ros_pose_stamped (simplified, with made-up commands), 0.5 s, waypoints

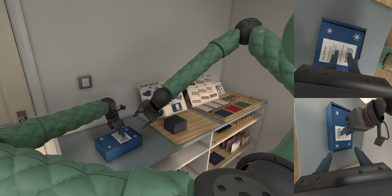R 714 129 195, 54 32 -78, 66 41 63, 70. L 787 217 94, 9 -33 -94, -97 -26 0, 28. Base. Camera 5 413 604, 85 -39 -34, -42 -91 -1
right_pose: {position: {x: 0.7140, y: 0.1290, z: 0.1945}, orientation: {x: 0.462, y: 0.822, z: 0.288, w: 0.169}}
right_gripper: {position: 0.0702}
left_pose: {position: {x: 0.7870, y: 0.2169, z: 0.0940}, orientation: {x: 0.781, y: -0.600, z: 0.139, w: 0.105}}
left_gripper: {position: 0.0282}
base: {forward: 0.0000, left: 0.0000, turn_left: 0.000}

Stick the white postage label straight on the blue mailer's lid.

right_pose: {position: {x: 0.7192, y: 0.1088, z: 0.2099}, orientation: {x: 0.425, y: 0.853, z: 0.271, w: 0.134}}
left_pose: {position: {x: 0.7830, y: 0.2175, z: 0.0791}, orientation: {x: 0.782, y: -0.598, z: 0.132, w: 0.114}}
